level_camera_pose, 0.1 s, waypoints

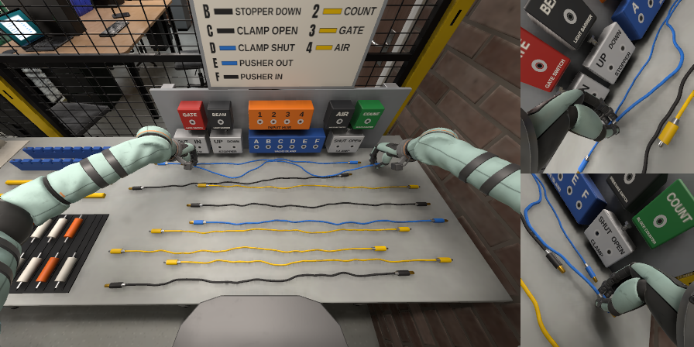R 398 503 439, 4 100 3, -25 -2 97, 6, tips 13 30 104, 20 48 105, 5 49 106. L -237 503 435, -8 100 0, -22 -2 -98, 6, tips 12 -30 105, 21 -47 105, 6 -49 106. Base. Head 0 45. Camera 552, 0 78 62, 100 0 0
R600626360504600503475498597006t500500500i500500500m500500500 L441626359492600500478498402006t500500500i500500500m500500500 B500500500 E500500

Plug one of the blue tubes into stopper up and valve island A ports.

R580621357501600505448497585000t502518492i498492497m499490495 L445622356490600500451495413000t502478491i497509496m499509496 B501500500 E498497
